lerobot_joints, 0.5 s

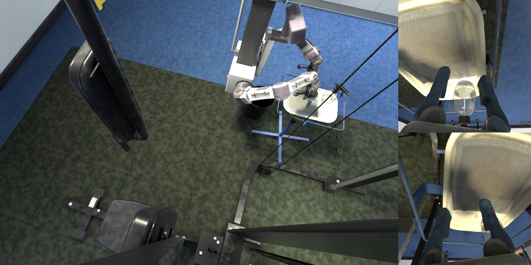R joints 136 12 57 80 67 -38 -49, 464 -111 249, 21 6 -97, -43 90 -4, 44. L joints 134 6 59 74 69 -39 -47, 463 73 250, 21 -6 -98, 43 90 4, 44. Torso joints 151. Base. Camera -40 -1083 1526, -9 39 -92, 96 28 3
{"right_j1.pos": 135.9, "right_j2.pos": 12.1, "right_j3.pos": 56.7, "right_j4.pos": 79.5, "right_j5.pos": 67.3, "right_j6.pos": -38.1, "right_j7.pos": -49.3, "right_grip.pos": 62, "left_j1.pos": 134.2, "left_j2.pos": 5.6, "left_j3.pos": 59.1, "left_j4.pos": 74.4, "left_j5.pos": 68.8, "left_j6.pos": -39.2, "left_j7.pos": -47.3, "left_grip.pos": 61, "t1.pos": 151.2, "forward.pos": 0.0, "left.pos": 0.0, "turn_left.pos": 0.0}

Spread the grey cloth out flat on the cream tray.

{"right_j1.pos": 148.9, "right_j2.pos": 11.7, "right_j3.pos": 52.4, "right_j4.pos": 88.7, "right_j5.pos": 69.5, "right_j6.pos": -55.0, "right_j7.pos": -36.4, "right_grip.pos": 62, "left_j1.pos": 147.0, "left_j2.pos": 5.4, "left_j3.pos": 55.3, "left_j4.pos": 83.9, "left_j5.pos": 69.6, "left_j6.pos": -56.5, "left_j7.pos": -33.0, "left_grip.pos": 61, "t1.pos": 151.6, "forward.pos": -0.2, "left.pos": -0.1, "turn_left.pos": 0.0}
